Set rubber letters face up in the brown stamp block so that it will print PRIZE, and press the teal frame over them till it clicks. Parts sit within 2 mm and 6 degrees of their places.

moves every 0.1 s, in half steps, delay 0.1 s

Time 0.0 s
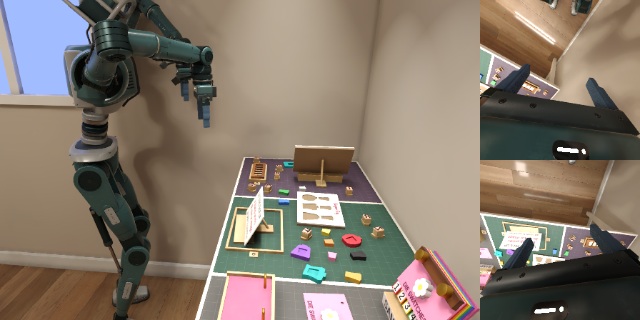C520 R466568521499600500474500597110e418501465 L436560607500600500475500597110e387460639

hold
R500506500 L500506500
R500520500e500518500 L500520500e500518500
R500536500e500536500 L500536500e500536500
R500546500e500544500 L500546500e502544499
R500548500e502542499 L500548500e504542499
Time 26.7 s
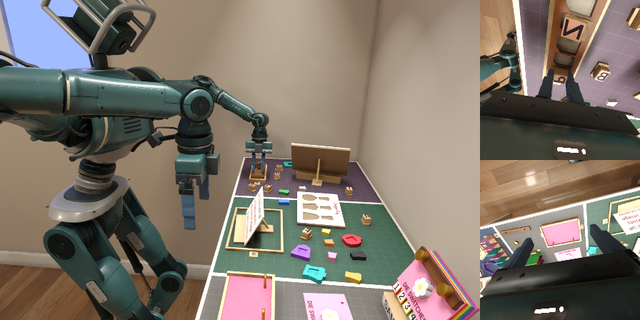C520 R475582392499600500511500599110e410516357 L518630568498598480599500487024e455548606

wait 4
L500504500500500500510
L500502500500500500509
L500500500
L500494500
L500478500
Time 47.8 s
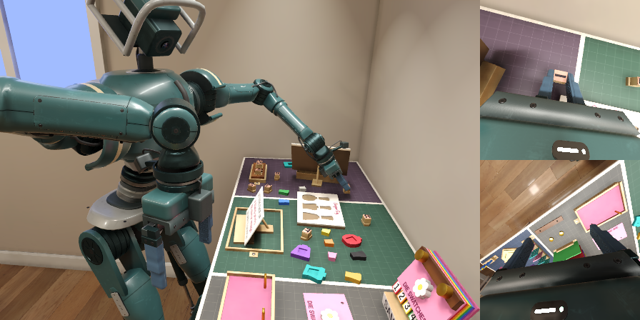C520 R475582353499600500545500589110e401516343 L599627526563578493489500401024e517548576

L438448509500470500500
L406456515500456500500
L388470523500448500500
L379486530500444500500
L379496537502444499500
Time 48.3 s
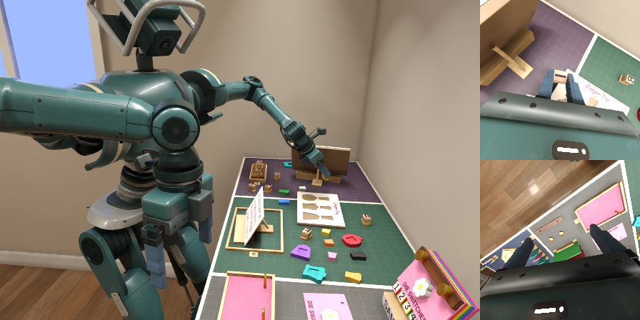C520 R474582353499600500545500589110e401516343 L573617531560578518529499404024e506546583

L378498545502442499500
L380500557500442500500
L385502566500442500500
Re500500500 L390502577501442502500e447498523
L398500587501442502500e429496527
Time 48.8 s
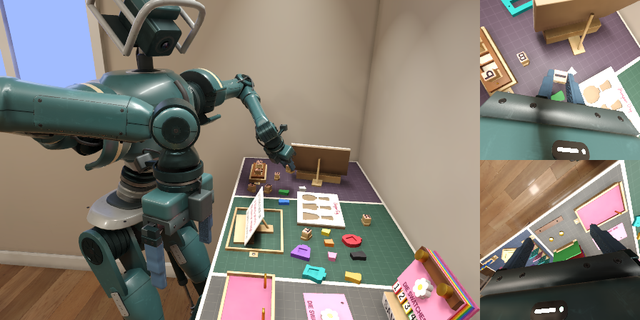C520 R475582353499600500545500589110e401516343 L541617548543578546574500433024e496545589

L410500598500442500500e412490528
L419502608503442501500e401486525
L434504609503444501500
L450508600502450499500
L469516573500466500500
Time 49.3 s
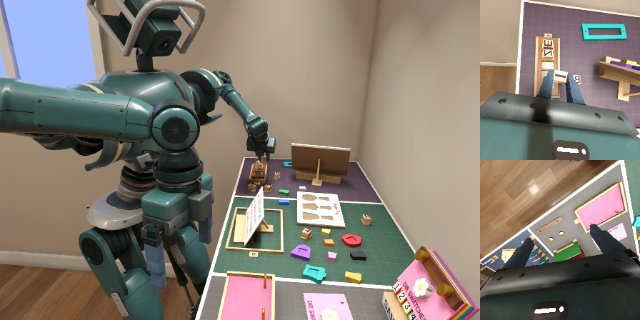C520 R474582353499600500545500589110e401516343 L522618576513578561598500479024e472542594

L484520543500482500500
L495518516500492500500
L499512503
hold
hold
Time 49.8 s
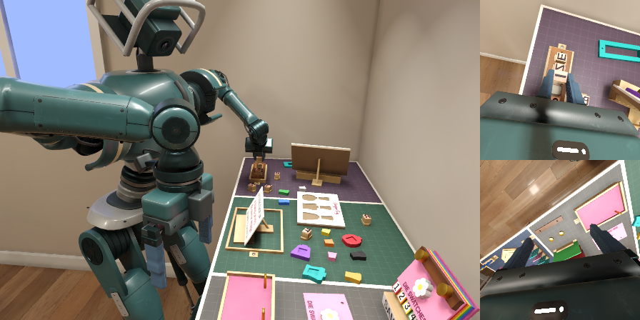C520 R475582353499600500545500589110e401516343 L520622581507578562599500488024e470541594

hold
L500502500
L500508500
L501510502
L501510502
L498512501
L498512501
